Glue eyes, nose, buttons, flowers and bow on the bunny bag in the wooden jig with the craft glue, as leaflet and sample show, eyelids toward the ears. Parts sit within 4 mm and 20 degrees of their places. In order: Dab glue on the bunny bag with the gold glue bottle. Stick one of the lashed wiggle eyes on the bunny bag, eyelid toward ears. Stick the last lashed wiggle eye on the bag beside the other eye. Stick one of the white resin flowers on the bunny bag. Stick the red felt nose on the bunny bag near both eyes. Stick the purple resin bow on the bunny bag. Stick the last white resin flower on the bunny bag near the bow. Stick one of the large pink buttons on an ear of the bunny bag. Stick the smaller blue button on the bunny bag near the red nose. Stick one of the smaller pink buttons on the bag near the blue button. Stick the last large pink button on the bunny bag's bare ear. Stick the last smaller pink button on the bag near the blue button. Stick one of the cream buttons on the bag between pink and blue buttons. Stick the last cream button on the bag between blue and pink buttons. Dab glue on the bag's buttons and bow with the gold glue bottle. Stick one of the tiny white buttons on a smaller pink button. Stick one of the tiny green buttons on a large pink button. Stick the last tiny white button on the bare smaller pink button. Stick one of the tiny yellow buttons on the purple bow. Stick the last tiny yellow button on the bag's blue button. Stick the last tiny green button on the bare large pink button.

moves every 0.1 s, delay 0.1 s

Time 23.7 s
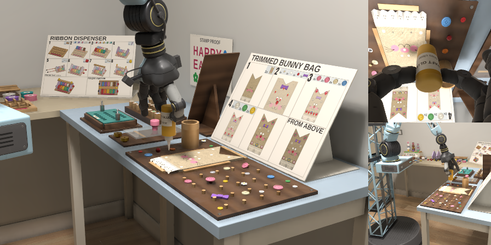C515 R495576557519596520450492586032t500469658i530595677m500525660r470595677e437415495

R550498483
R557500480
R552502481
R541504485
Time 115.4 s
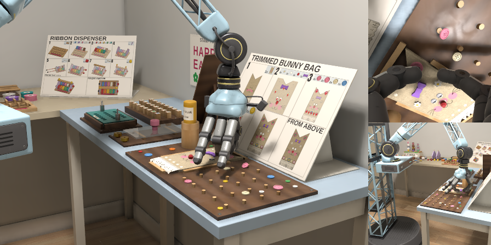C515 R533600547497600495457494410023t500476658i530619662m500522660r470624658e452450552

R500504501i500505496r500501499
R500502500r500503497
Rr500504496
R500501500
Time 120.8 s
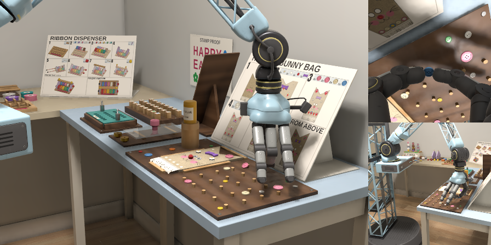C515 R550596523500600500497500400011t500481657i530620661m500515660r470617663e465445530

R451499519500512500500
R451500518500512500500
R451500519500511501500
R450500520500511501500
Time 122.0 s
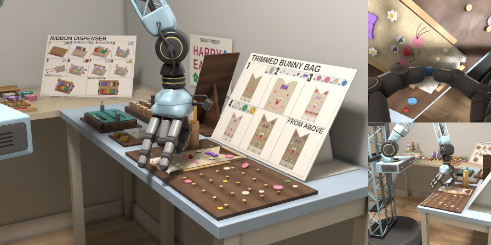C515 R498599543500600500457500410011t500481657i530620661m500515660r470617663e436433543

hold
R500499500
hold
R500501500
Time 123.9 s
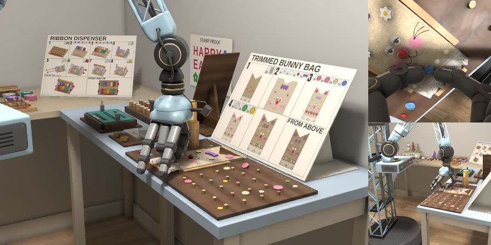C515 R498601542499600499457499410016t500479658i530621661m500518660r470619662e436434544

R494500488495500502500
R497503495r500503498
R499505500i500501499
R500505500
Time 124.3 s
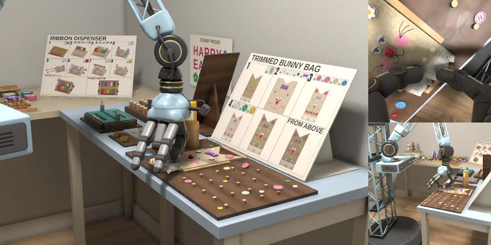C515 R496601538497600494457493410018t500478657i530624657m500520660r470625657e435435546

hold
Rt500500501
R500501500
hold
R500500500
R500497500
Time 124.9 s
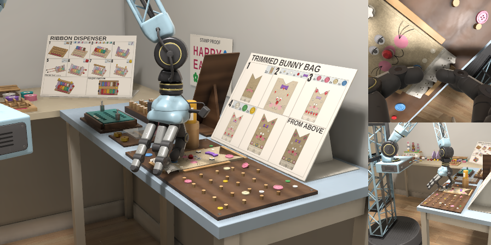C515 R496602538497600494457493410018t500479657i530624657m500520660r470625657e435435546

R500492498500501500500
R503486492501506500500e496491490
R508483482501514500500e499490486
R514488469502524499500
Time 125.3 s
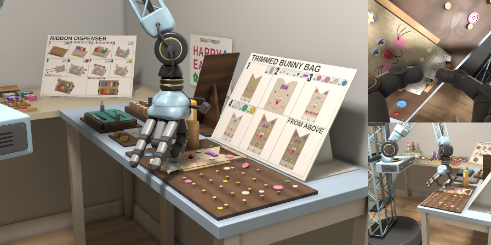C515 R497597535497600495448494415018t500478658i530624657m500520660r470625657e434432543

R517496458502532498500
R519501453502535497500
R518504455502534497500
R512511469501524498500
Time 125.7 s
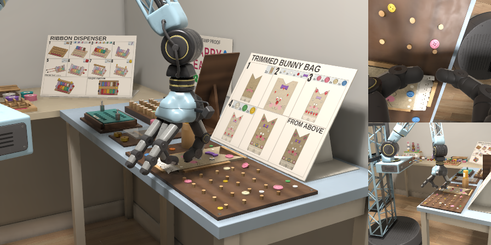C515 R505596517499600499414499448018t500478658i530624657m500520660r470625657e442433538

R507517484500513499500
R503513495
R500504498500501499500
hold
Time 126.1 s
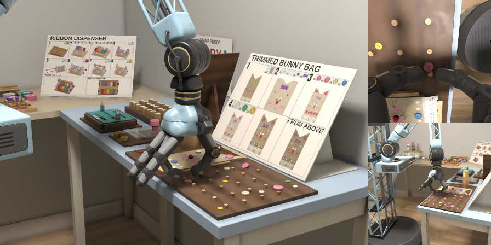C515 R507601513500600500409500459018t500478658i530624657m500520660r470625657e447436537

hold
R501505501
R502509501
R502509500
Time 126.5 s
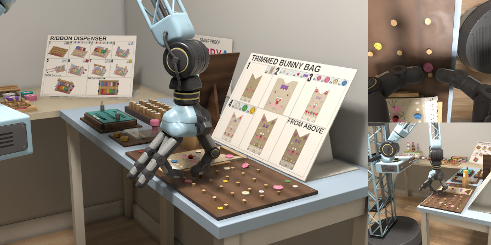C515 R507603513500600500409500459018t500478658i530624657m500520660r470625657e448437537

R500507500
R499505500
R500504500
hold
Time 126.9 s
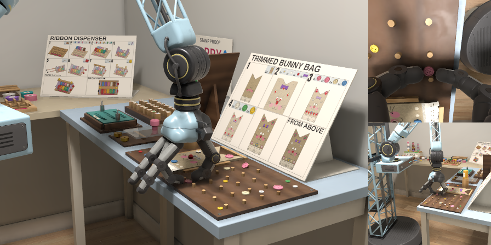C515 R507605513500600500409500459018t500478658i530624657m500520660r470625657e450438537

R500501500
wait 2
Rt500503500m500497500
Rt500504500m500495500
Rt500504500
Rt500504500m500496500
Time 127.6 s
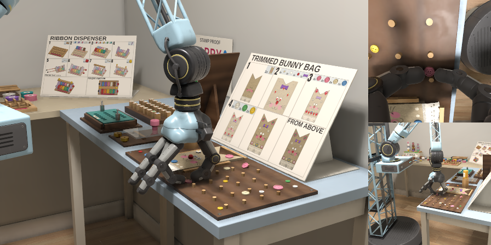C515 R507605513500600500409500459011t500481658i530624657m500516660r470625657e450438537

Rt500499500m500500501
Ri500497503m500499499r500498501
Ri500496504r500497503
Rt500501500i500495505m500498499r500496504
Rt500501500i500494505r500494505
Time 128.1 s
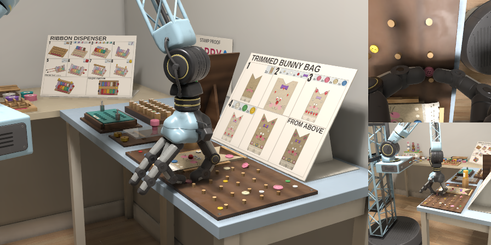C515 R507605513500600500409500459011t500481657i530621660m500515659r470622659e450438537

Ri500497502r500497502
Ri500499500
R500498500i500499501r500504497
R500494500i500498502
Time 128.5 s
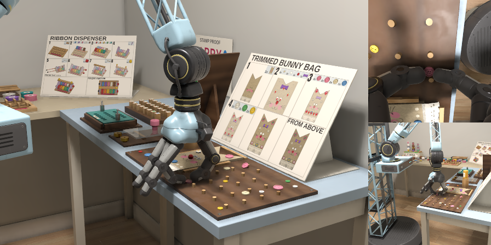C515 R507605513500600500409500459011t500481657i530618662m500515659r470615665e450438537

R499486503500497500500
R497477507500493500500i500499500m500499500
R494476519500482501500i500501499
R489485535499467501500i500500499m500498500
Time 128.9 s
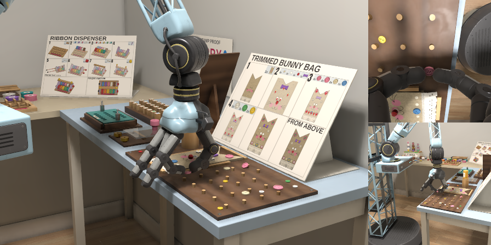C515 R506597517500600500415500448011t500481657i530616664m500515660r470619662e443433536

R485495547499457501500i500499500
R483499551499454502500i500499501
R483500550499453502500
R483500550499453501500
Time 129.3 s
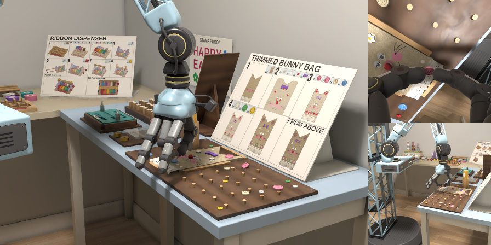C515 R499596537499600498465498407011t500481658i530616664m500515660r470619662e435430539

R484503546499458500500
R487507537500466500500
R491512524500478501500
R496514510500490501500
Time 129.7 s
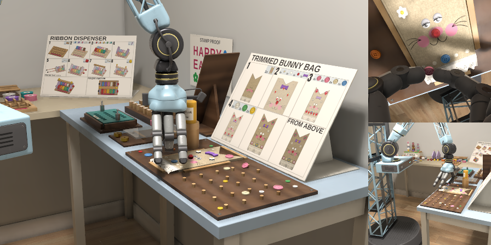C515 R494598552500600496515496401011t500481658i530615665m500515660r470619662e433431542

R499511503
hold
R501501499
R500500499
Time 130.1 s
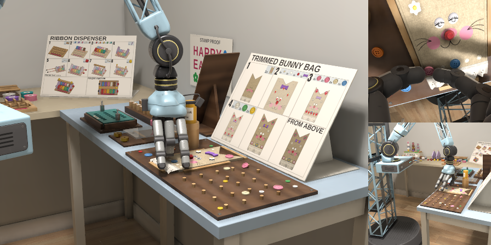C515 R493601553500600496517496401011t500481658i530615665m500515660r470619662e435433543

hold
R499500499500500499500
R498500497
R498501497
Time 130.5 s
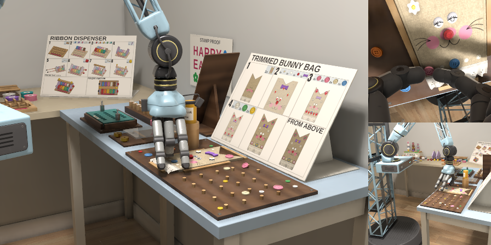C515 R493601552501600496517496401011t500481658i530615665m500515660r470619662e435433543

R499502498
R500503499
R500504500
hold
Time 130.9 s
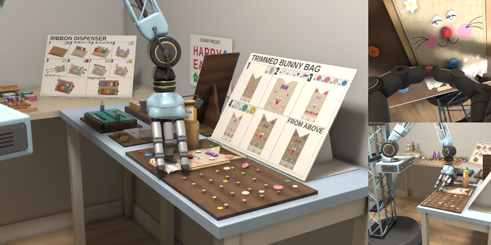C515 R493602552501600496516496401011t500481658i530615665m500515660r470619662e435433543

hold
hold
Rm500499499
R500499500t500500499m500500499
Rt500499500m500501500
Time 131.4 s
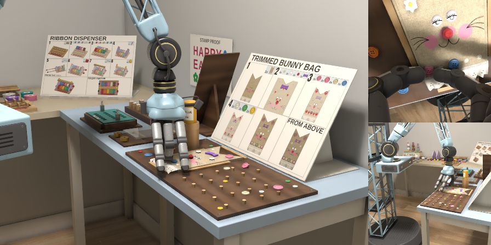C515 R493603552501600496516496401011t500481657i530615665m500515660r470619662e436433543

R500498500
R500496500t500498500i500501500m500502500
R500493498t500497500i500505496m500504500r500503498
R501494490498500500500i500506495r500504497
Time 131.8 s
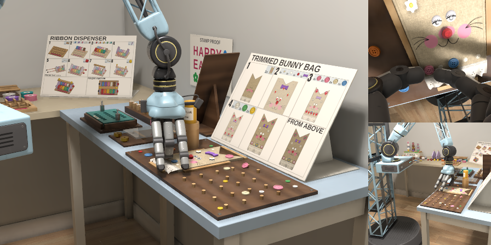C515 R493601552501600496516496401014t500479657i530617664m500517660r470620662e434432542

R503497483497500499500i500506494r500504496
R503501486i500505496r500503497
R501503494499500500500
R501504499t500500501i500502498r500502498
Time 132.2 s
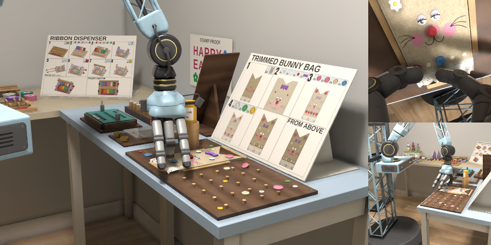C515 R494601546501600494516494402018t500478657i530624657m500519660r470623658e434432542

R500504501
R500503500i500501499
Ri500503497
Ri500503497
Ri500504496
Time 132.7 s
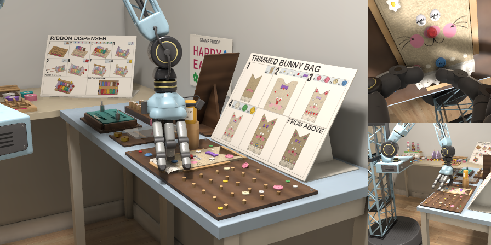C515 R494602547501600494517493402018t500479657i530620661m500519660r470625657e435433543

Rt500499501
R500497500i500505496
R501492499
R508486494
R518483487500499500500
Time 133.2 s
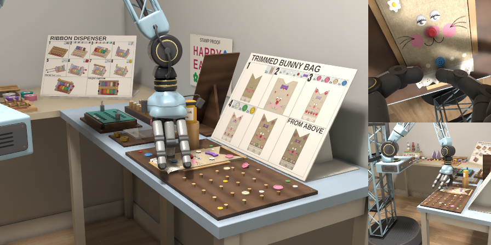C515 R494600546501600493517493402018t500478658i530624658m500519660r470625657e434431541

R532488479501498500500
R541496472501497501500
R546500469501497501500
R546500468501498500500
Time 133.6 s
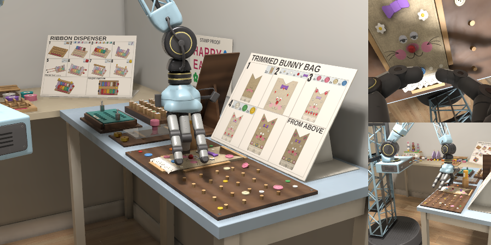C515 R508596537501600495520494402018t500478658i530625657m500519660r470625657e443432535

R546499468502498500500
R546500469502498500500
R546500469501497500500
R545500469501497500500
